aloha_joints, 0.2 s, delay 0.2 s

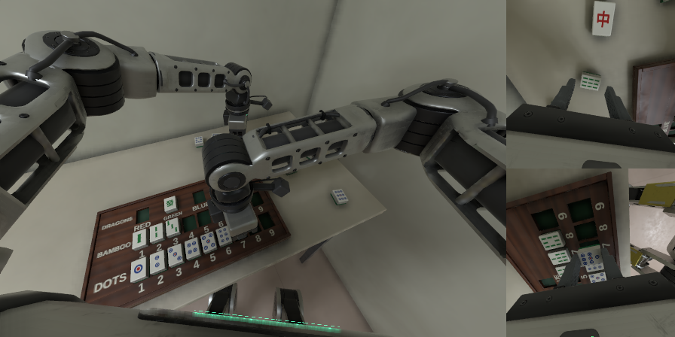R joints 86 4 -97 114 83 -85 -6, 263 54 64, 0 0 -100, -89 -45 0, 39. L joints 95 11 -115 59 -73 72 -44, 558 88 52, 0 0 -100, -100 -4 0, 56. Torso joints 372. Base. Head 5 50. Camera 117 7 440, 64 5 -77, 9 -100 0
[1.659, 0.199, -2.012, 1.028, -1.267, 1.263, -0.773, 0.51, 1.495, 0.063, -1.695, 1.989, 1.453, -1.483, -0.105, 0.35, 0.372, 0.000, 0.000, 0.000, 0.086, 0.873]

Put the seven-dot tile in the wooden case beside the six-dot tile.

[1.634, 0.192, -2.018, 1.010, -1.278, 1.244, -0.778, 0.51, 1.473, 0.060, -1.722, 1.978, 1.421, -1.465, -0.108, 0.27, 0.372, 0.000, 0.000, 0.000, 0.085, 0.871]
